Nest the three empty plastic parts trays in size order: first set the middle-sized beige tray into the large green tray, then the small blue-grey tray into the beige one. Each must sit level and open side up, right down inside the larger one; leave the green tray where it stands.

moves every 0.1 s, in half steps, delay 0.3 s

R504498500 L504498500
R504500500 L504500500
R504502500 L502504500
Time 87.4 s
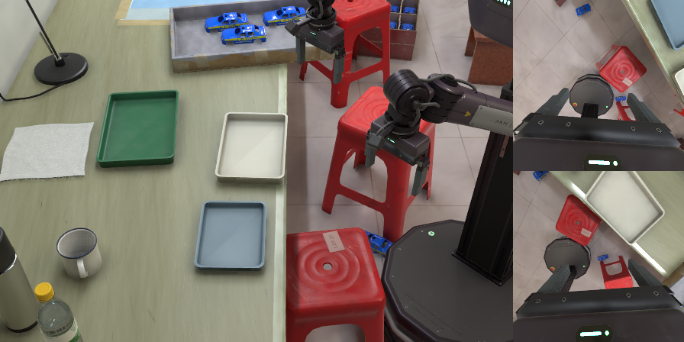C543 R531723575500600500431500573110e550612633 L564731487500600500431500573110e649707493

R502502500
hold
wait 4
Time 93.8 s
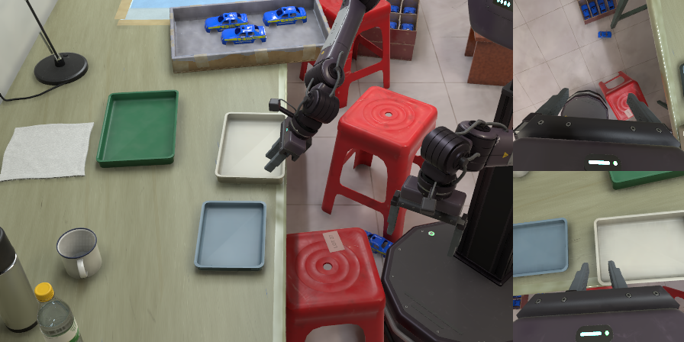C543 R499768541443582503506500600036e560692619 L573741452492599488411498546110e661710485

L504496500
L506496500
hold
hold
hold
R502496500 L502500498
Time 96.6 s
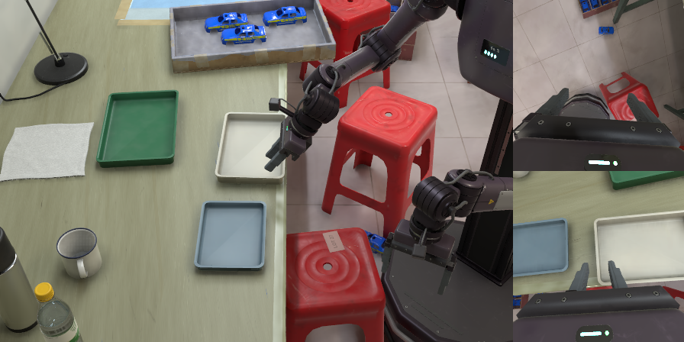C543 R499768541443582503506500600036e575734614 L574772452492599488411498546110e661741485

hold
hold
hold
R504518500
R504538498
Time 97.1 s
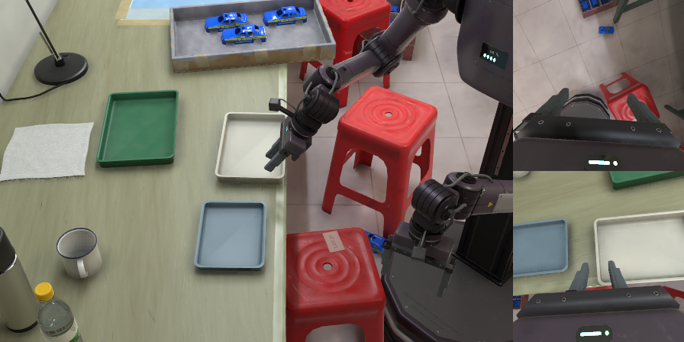C543 R499768541443582503506500600036e576737613 L574773452492599488411498546110e661743485

R502548498500500502500
R502548500
R504542500500500500500
R504530500
R504516500
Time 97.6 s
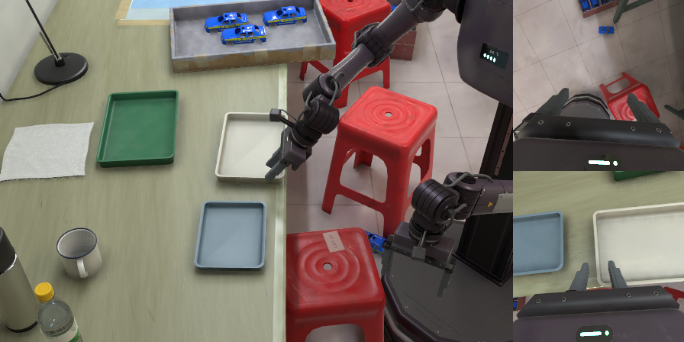C543 R499775541443582504506500600036e571732617 L574773452492599488411498546110e661743485

hold
R502498500
hold
R502498500500500500464
hold
hold
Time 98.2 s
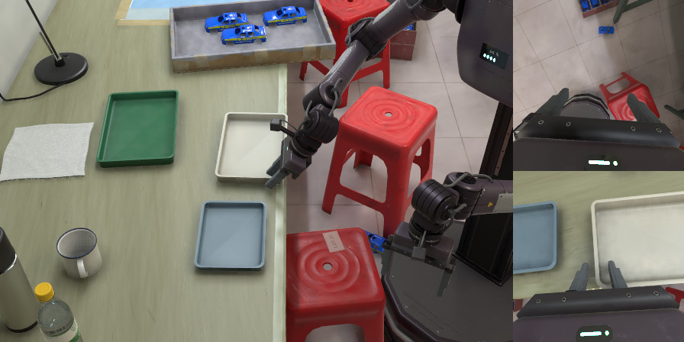C543 R499782541443582504506500600036e567729620 L574773452492599488411498546110e661743485

hold
hold
hold
R502494500
R502472500
R500448500
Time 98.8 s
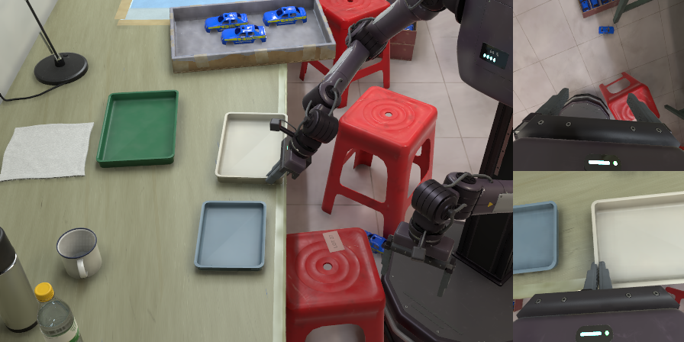C543 R499782541443582504506500600003e567729620 L574773452492599488411498546110e661743485

R488426503
R467418512
R439446525502498502500
R414482531502496502500
R400498534500496500500e453484487
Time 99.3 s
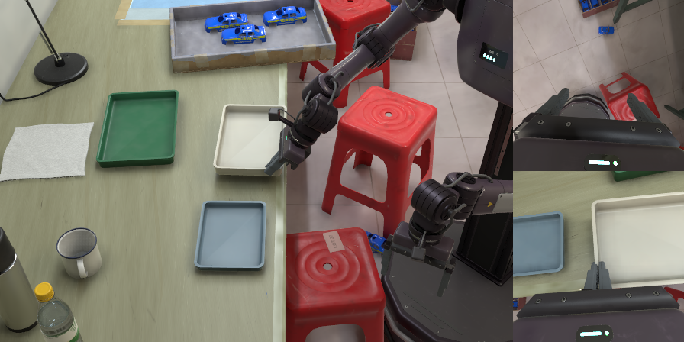C543 R499775541443582503506500600002e573734616 L574773452492599488411499546110e661743485

R400502536500496500500e444476493
R402502537500496502500
R402502537502496502500
R402500537502496502500
R402502537500496502500
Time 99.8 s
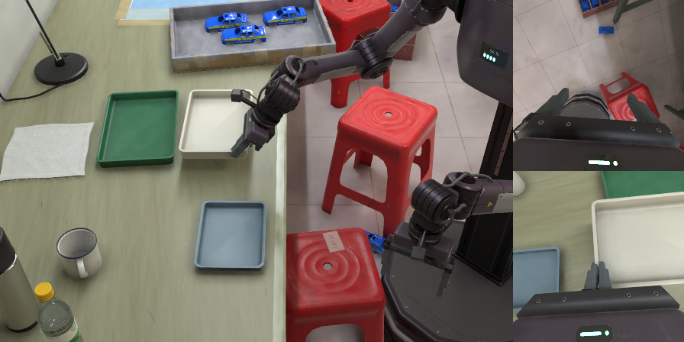C543 R474767550443582501503500600002e568735608 L574773452492599488411499546110e661743485

R400502536500496502500
R402502537502496502500
R404502537502496502500
R408500535502496502500
R428498528
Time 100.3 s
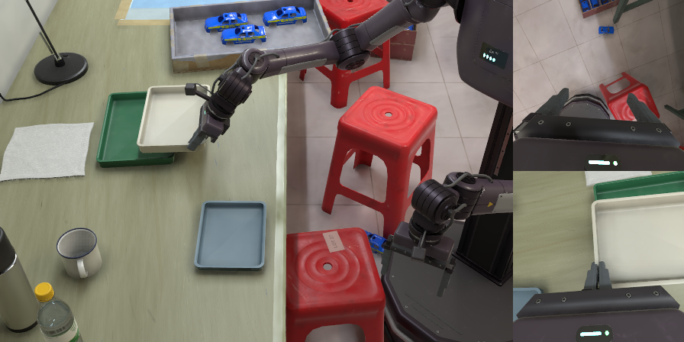C543 R446769559444583498498500600002e553725605 L574773452492599488411498546110e661743485

R451496521502500504500
R477496515
R496494508502500502500
hold
hold
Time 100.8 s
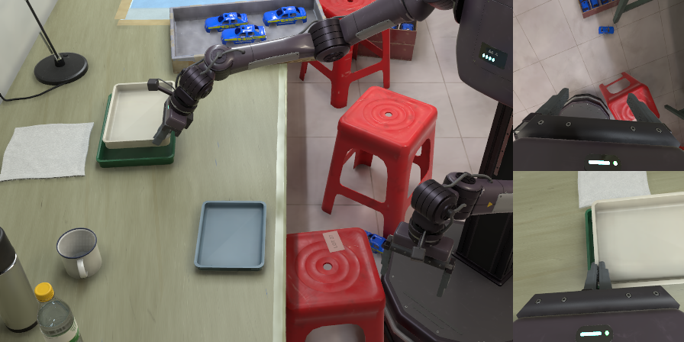C543 R424770567443582497494500600002e539714597 L574773452492599488411499546110e661743485

R502514500
R502532500
R504538502
R504534502
R504528502
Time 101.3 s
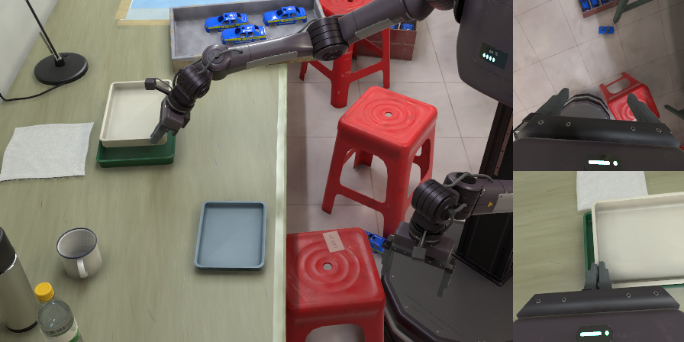C543 R423771568443582497494500600002e539713596 L574773452492599488411499546110e661743485

R506520500
R506508500
R504500500
hold
hold
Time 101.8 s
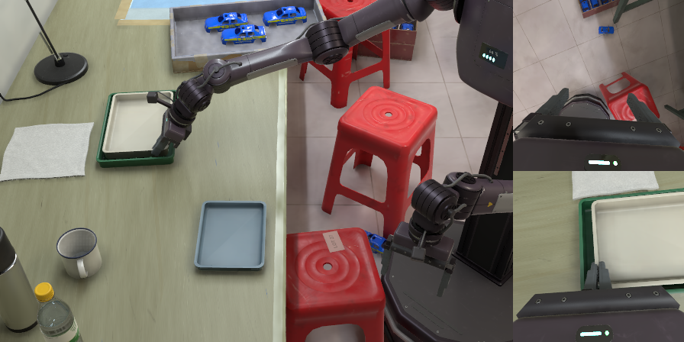C543 R423781568443582497494500600002e538713593 L574773452492599488411498546110e661743485

R504500500500498500514
hold
hold
hold
hold
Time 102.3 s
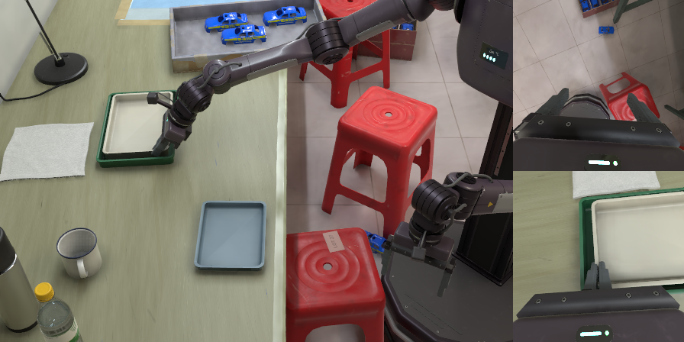C543 R423781568443582497494500600002e538713592 L574773452492599488411498546110e661743485

hold
R504490500
R504470502
R506446498
R515426485
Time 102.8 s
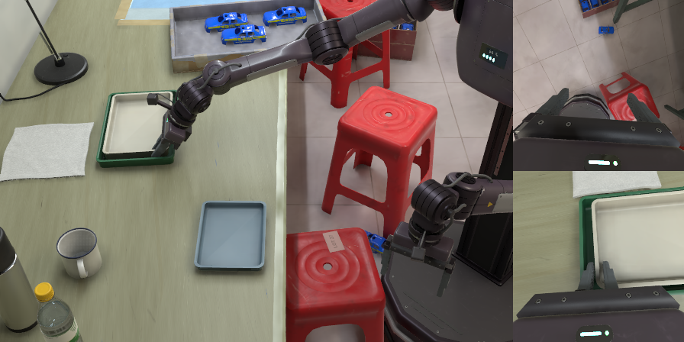C543 R423782568443582497493500600016e538713592 L574773452492599488411498546110e661743485

R526422467500502500500
R541446444
R557476421500502500500e515522491
R563496409500502500500
R563502409500502500500
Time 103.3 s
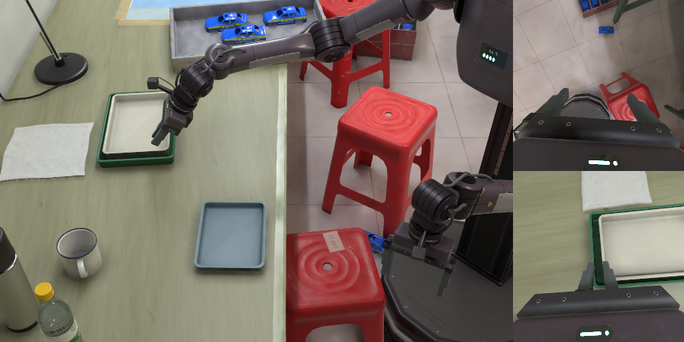C543 R426766563442582497495500600016e540714597 L574773452492599488411499546110e661743485

R563502411500502500500
R561500411500502500500
R561500411500502500500
R563502411500502500500
R563502411500502500500
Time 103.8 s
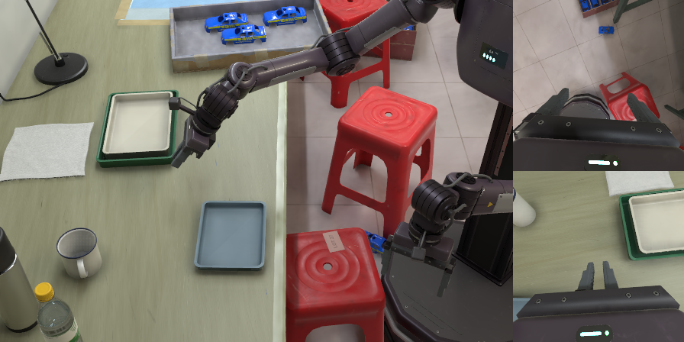C543 R443765538442582498497499600016e545722593 L574773452492599488411499546110e661743485

R561500411500502500500
R561500411500502500500
R561502411500502500500
R561500411500502500500
R563500411500502500500
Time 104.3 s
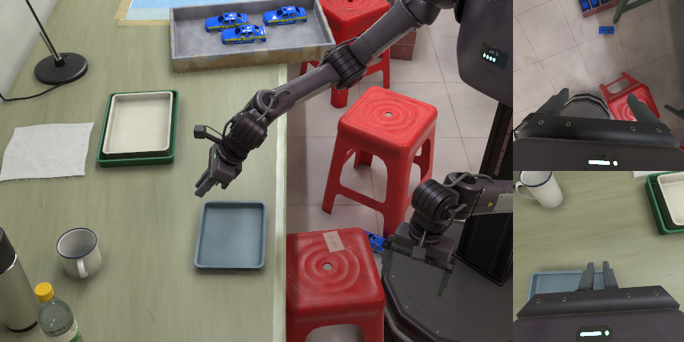C543 R459766514443582500499499600016e548726584 L574773452492599488411499546110e661743485

R563502411500502500500
R561502411498502500500
R559500415498502500500
R557500419500502500500
R546500436
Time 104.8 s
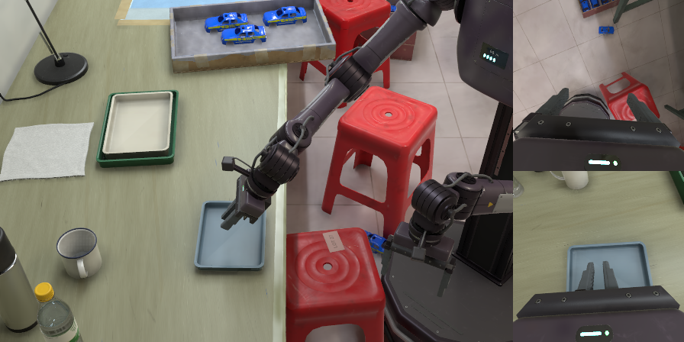C543 R476767488443582501501499600016e550725570 L574773452492599488411499546110e661743485

R532498458
R517498479
hold
hold
hold
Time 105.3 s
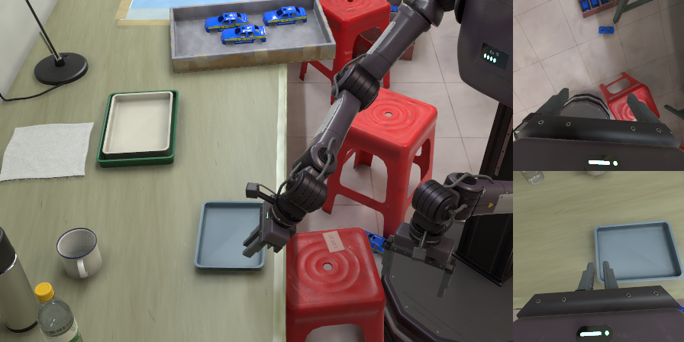C543 R488768471443582502502499600016e552721555 L574773452492599488411498546110e661743485

hold
R502518502500502500520
R502540502e499494490
R502550502
R500548504
R502542502
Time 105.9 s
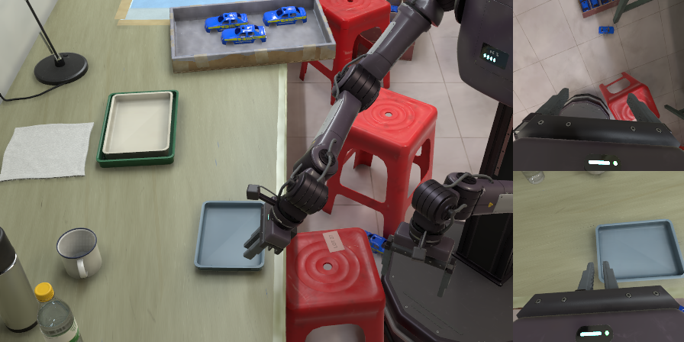C543 R488768471443582502502500600016e553721554 L574773452492599488411498546110e661743485

R502530502
R502514502
hold
hold
hold
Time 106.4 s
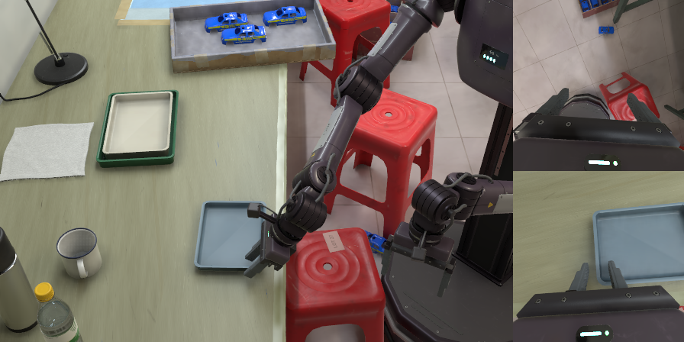C543 R487782471443582502503499600036e553721552 L574773452492599488411498546110e661743485

R502498502
hold
R502498504
hold
hold
R502498502
hold
R502498502500502500464
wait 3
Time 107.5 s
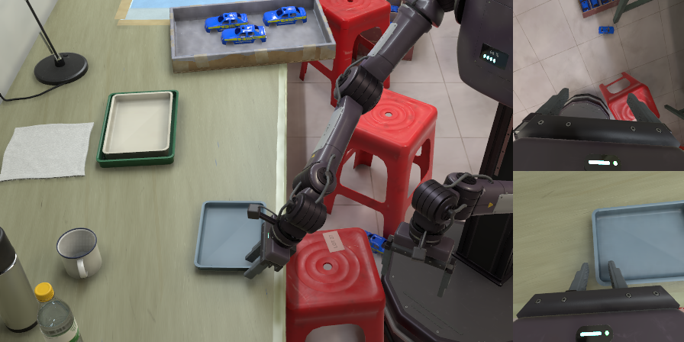C543 R487783471443582502503500600036e553721552 L574773452492599488411498546110e661743485

hold
hold
R502484502
R502462502
R498436508
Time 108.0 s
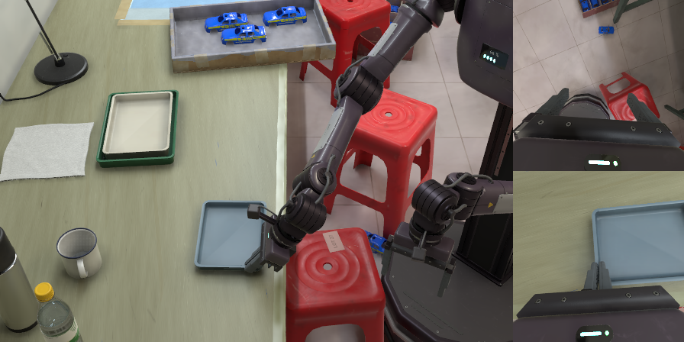C543 R487783471443582503504499600003e554721552 L574773452492599488411498546110e661743485

R493416518
R480426537500498500500
R460458566
R447484583
R445496589500498502500
